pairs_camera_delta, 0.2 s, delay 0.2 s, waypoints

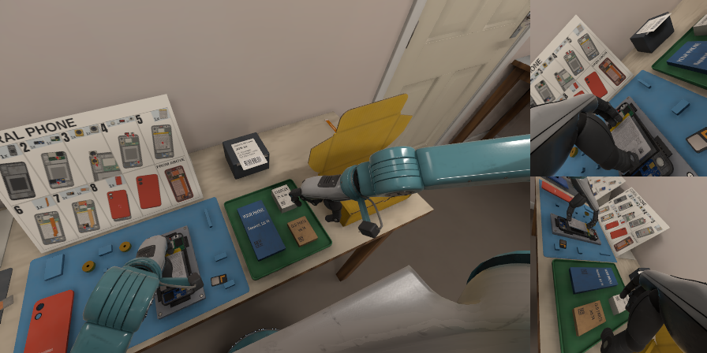R 113 83 546, 3 62 79, -85 -40 34, 40, tips 15 9 115, 15 84 116, 6 43 74. L -216 203 524, 0 62 78, 40 72 -57, 61, tips 15 -9 124, 21 -83 126, 4 -86 126. Base. Head -23 52. Camera 587, 0 -62 -78

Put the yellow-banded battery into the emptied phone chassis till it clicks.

R: position x=+0 y=+0 z=+0 grip=+1 thumb thumb_x=+0 thumb_y=+0 thumb_z=+0 index index_x=+0 index_y=+0 index_z=+0 middle middle_x=+0 middle_y=+0 middle_z=+0 | L: position x=+2 y=+5 z=+11 rotation rx=+0.0 ry=+0.2 rz=+0.0 grip=-14 thumb thumb_x=+1 thumb_y=-8 thumb_z=+0 index index_x=+0 index_y=+5 index_z=+0 middle middle_x=+0 middle_y=+3 middle_z=+0 | base forward=+0 left=+0 turn_left=+0.0
